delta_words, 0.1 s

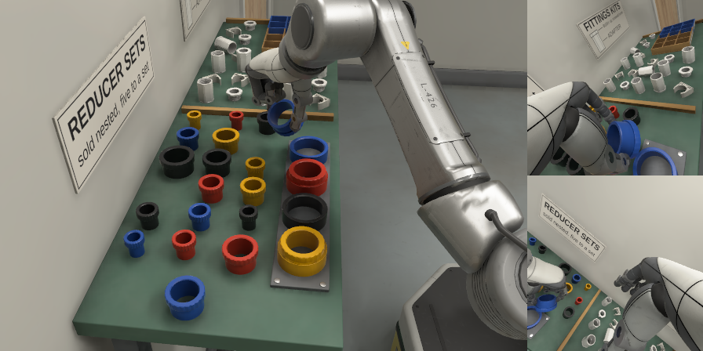R 88 154 784, 0 100 0, -100 0 2, 104, tips 9 -10 133, 25 112 135, 7 113 135, -11 113 131. L 29 386 668, 6 98 17, 64 9 -76, 28, tips 14 -20 134, 16 -80 135, 7 -49 68, -11 -46 60. Camera 469, 0 61 79, 100 0 0

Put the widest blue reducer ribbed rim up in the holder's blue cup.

R right 0 tipaway 0 L right 9 down 1 away 12 tipaway 6 ccw 2 tipright 7 close 15t501474494i503525494m500501500r500501501
